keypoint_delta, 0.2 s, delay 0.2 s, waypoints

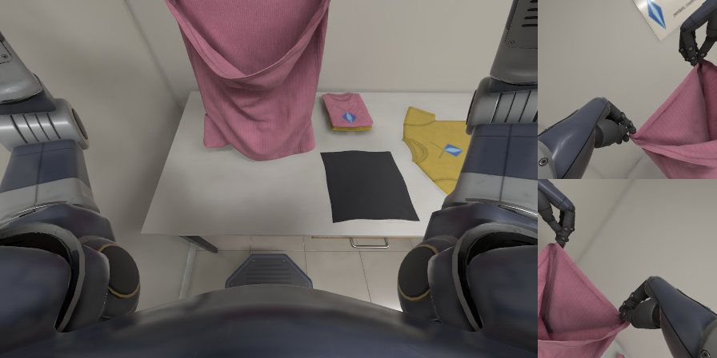R 83 72 394, -21 87 45, -37 -49 79, 0, tips 14 43 125, 21 50 125, 6 52 126, -12 47 122, -28 49 109. L -162 73 395, 21 87 45, -36 50 -79, 0, tips 13 -60 119, 22 -50 125, 3 -44 124, -12 -47 122, -28 -49 109. Base. Head 0 60. Camera 1409, 0 87 50, 100 0 0

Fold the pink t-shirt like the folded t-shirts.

R504500498499499500500499500t506537480i498480490m498488493l500501500 L504499498499500500499500500t506479487i496519491m502508496r500500500l500500500 B487423579 E500499
